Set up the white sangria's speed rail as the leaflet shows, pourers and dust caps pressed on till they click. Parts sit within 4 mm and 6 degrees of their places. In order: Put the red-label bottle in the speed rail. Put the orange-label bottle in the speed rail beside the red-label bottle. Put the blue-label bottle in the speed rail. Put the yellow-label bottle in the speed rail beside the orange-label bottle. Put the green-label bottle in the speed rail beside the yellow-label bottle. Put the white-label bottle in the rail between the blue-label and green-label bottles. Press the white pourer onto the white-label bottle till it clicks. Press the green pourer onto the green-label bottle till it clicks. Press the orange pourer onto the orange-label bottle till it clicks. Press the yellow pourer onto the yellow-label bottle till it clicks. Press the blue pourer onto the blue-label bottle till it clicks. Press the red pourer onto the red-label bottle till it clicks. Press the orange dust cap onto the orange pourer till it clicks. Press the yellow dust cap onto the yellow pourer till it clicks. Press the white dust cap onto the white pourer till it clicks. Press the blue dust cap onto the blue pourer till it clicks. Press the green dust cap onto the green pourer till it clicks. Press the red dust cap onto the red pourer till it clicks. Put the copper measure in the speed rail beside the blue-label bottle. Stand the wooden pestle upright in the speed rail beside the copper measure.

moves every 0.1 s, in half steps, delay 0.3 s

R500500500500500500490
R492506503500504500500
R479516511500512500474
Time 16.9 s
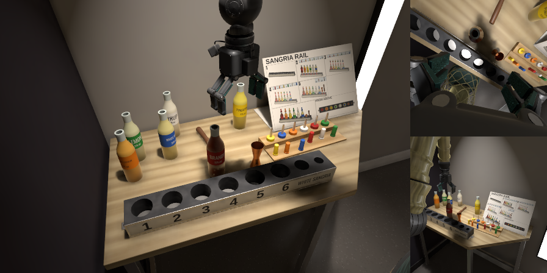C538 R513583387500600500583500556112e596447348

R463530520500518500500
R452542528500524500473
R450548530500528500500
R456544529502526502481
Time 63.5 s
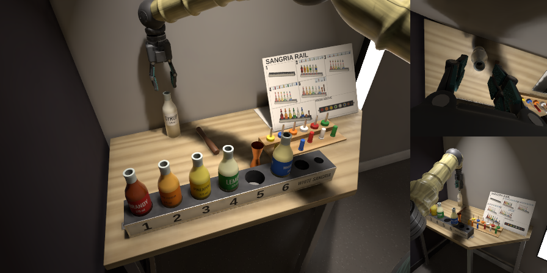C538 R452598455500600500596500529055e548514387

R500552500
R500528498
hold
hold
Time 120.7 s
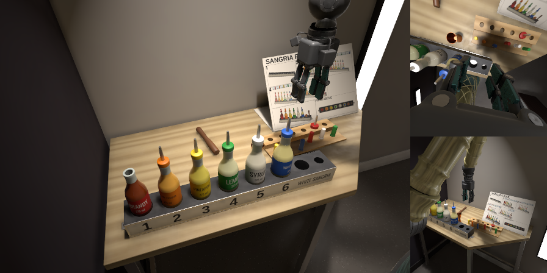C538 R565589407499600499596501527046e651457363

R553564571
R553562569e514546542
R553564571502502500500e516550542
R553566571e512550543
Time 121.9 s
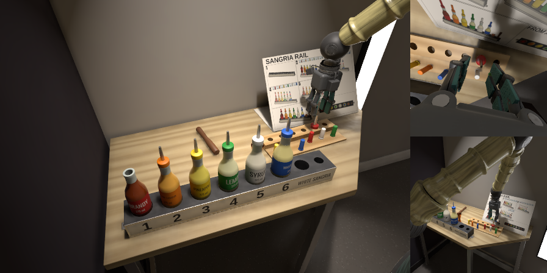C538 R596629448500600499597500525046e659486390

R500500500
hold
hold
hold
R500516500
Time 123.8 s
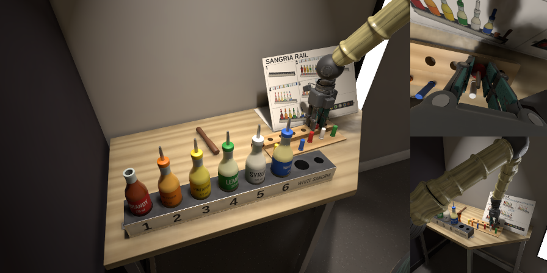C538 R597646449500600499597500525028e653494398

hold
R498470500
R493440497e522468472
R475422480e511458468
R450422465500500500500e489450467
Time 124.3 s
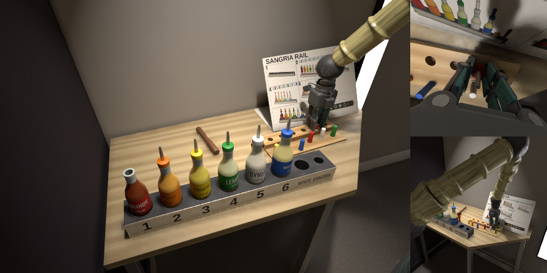C538 R597646449500600499597500525028e653494398

R431432456e468450473
R420448449e455456481
R415456446500498500500e447462484
R413462444e445466484
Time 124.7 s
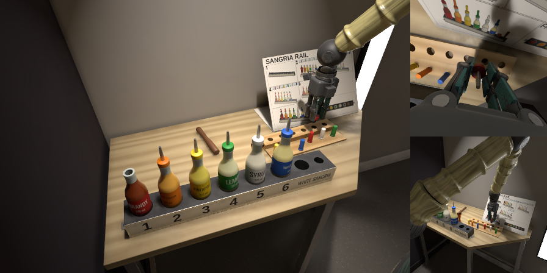C538 R592631445500600500597500525028e655485391

R412464442e443468484
R411462445e443470484
R413462444e443472482
R413464444498498500500e445474482
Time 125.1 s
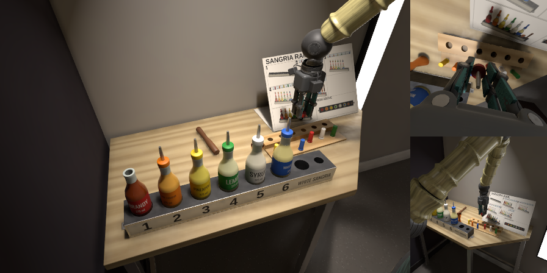C538 R573621433500600501597500526028e643476387

R413464444e444476480
R413464444e444478478
R411464445e444480478
R411462445e446480478
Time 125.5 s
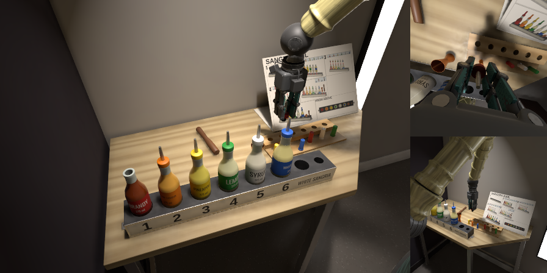C538 R554613421500600500597499526028e629469382

R413464444e446482478
R413464444e446484476
R411464445e446486476
R413464444500498500500e445488474
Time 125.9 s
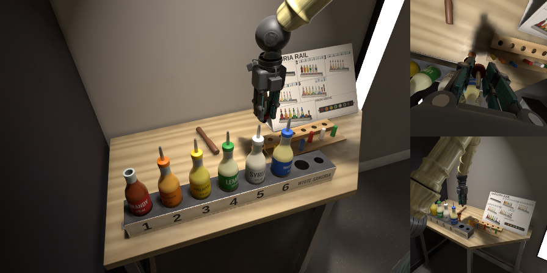C538 R534605409501600500596499526028e615463377

R413464446e445488474
R413462446e445490474
R413464444e445492474
R413466444
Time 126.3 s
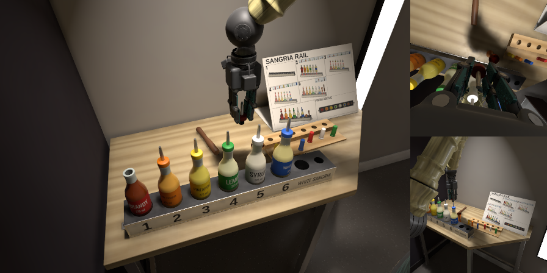C538 R514597396501600500596499527028e602460371

R411468445500498502500
R411470445
R410472443e442506474
R410474443
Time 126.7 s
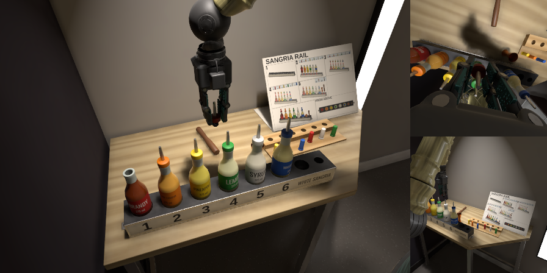C538 R495589384501600500596499527028e589458364

R411478445
R408482443
R408492441e431522474
R408506443498498502500e428528477
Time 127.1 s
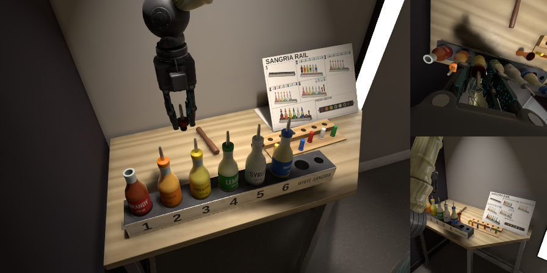C538 R475582371501600500596499528028e575458357

R416528450e426534477
R429544456e428538480
R455550470e448532488
R480546487e469522497
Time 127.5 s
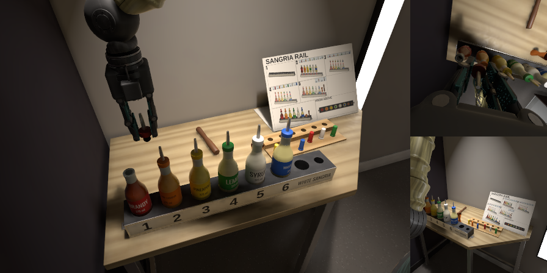C538 R454580358500600500596500529028e559463349

R496530499e484514502
R502516502500500500500e494508503
R502508500e498504502
hold
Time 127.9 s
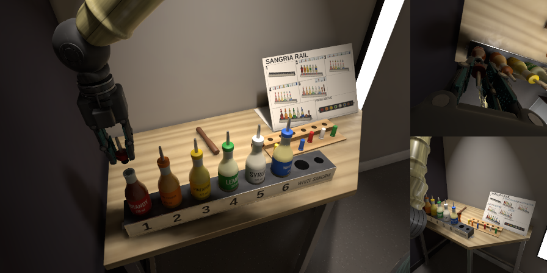C538 R443589351500600500596500529028e547470347

hold
hold
hold
hold
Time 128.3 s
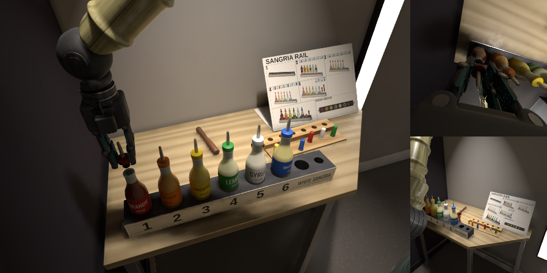C538 R443593351500600500596500529028e546471347

R500512500502500502500
R500526498
R500530498
R500526500500500502500
R502526500
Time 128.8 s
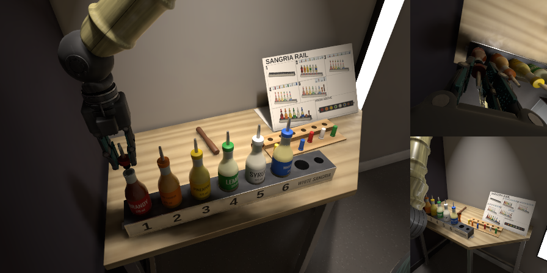C538 R444595351499600500596500529028e546471347

R500528500
R500526500
R500522500
R500520500
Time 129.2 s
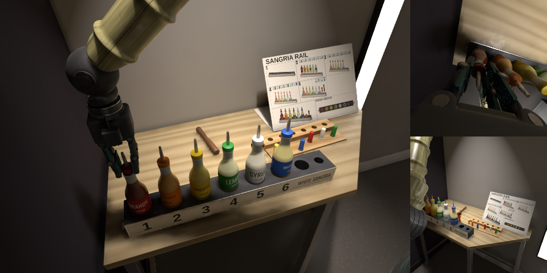C538 R444601351498600500596501529028e543473347

hold
R500512500e499504504
R502504500e503500506
R502500500
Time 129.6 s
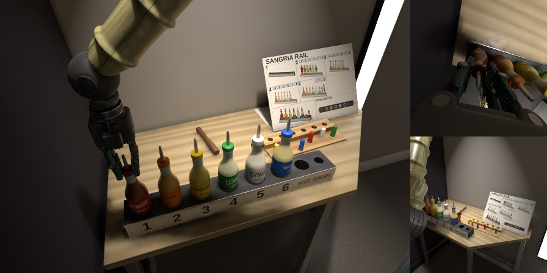C538 R443603351499600500596501529028e542474347

R500498500
hold
hold
R500496500500500500518
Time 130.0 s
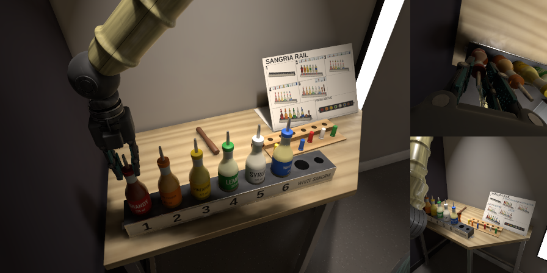C538 R443602351499600500596501529028e542474348

hold
R500494500
R500492500
R498470502
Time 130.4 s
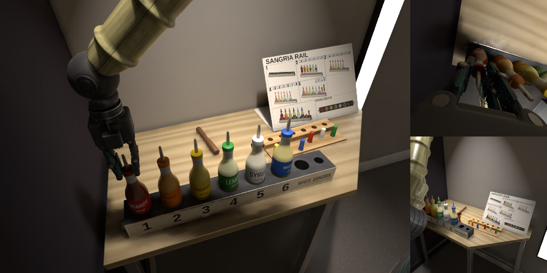C538 R443602351499600500596501529029e542474348

R497444509
R499420522
R507408535e542474512
R528416548e554472522
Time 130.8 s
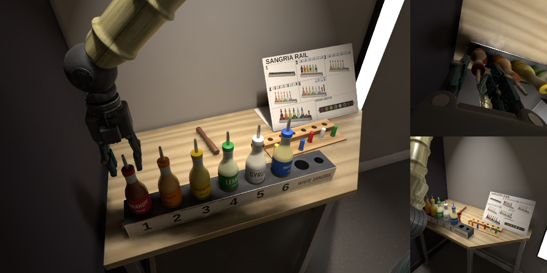C538 R443599352499600500596501529046e544473347

R549434557e565470527
R570464560e569474530
R584496558e570480532
R589518553e568484532
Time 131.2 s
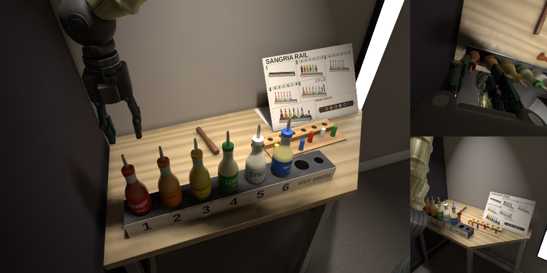C538 R447579361499600500596501529046e553466349

R592532547500500498495e562488533
R591540543e557492532
R589544541e553496528
R587548540e549498529
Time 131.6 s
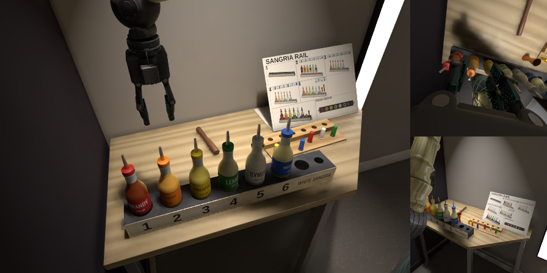C538 R463578372498600500596501529046e569461356

R587550540e549500529
R587550541e549504527
R587548541e547506527
R587548540e547506527
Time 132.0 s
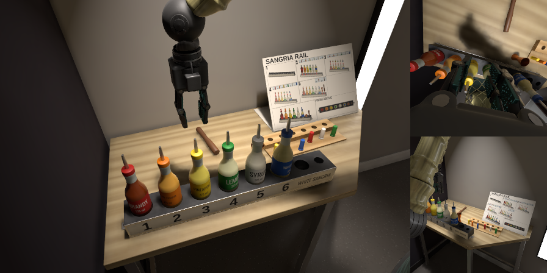C538 R486589383499600500596501529041e581460363

R587548540500500498494
R587550541
R585548542e545512528
R585548542e545516530
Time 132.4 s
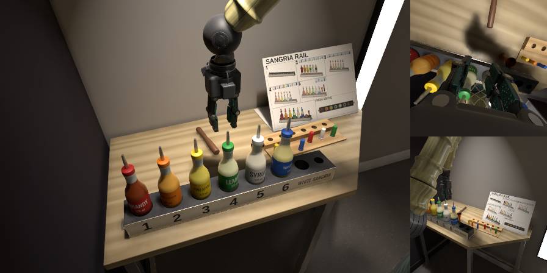C538 R505601392499600500596501529041e592462370

R583548544500500500493e543518528
R582550546e541520528
R584550546e541522528
R585550544502500498500e541522528
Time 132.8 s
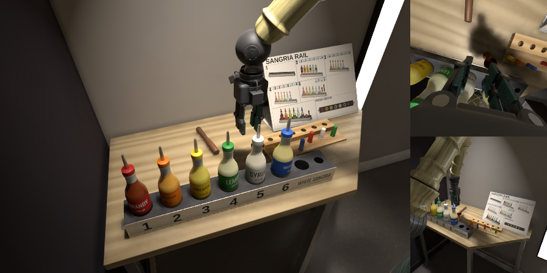C538 R525612402499600500596501529032e603465377

R585550540
R584550536
R581548530
R566538520e531518518
